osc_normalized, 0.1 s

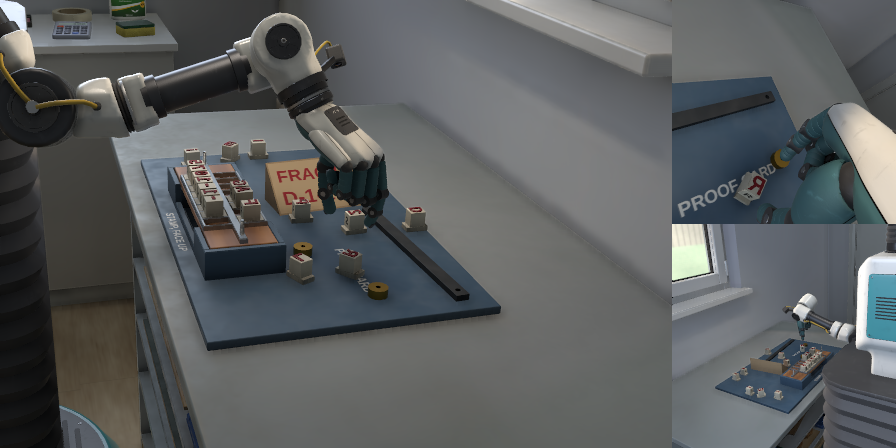R 524 -448 100, 0 1 -100, 63 -77 -1, 28, tips 15 18 124, 15 77 126, 6 43 74, -10 40 66, -22 39 60. Base. Camera 153 -1426 548, 31 86 -41, 95 -32 5

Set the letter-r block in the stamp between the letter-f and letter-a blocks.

[0.001, -0.005, -0.055, 0.000, 0.000, 0.000, 0.43, 0.000, 0.000, 0.000, 0.000, 0.000, 0.000, 0.000, 0.000, 0.000, 0.000, 0.000, 0.000, 0.000, 0.000, 0.000, 0.000, 0.000, 0.000]
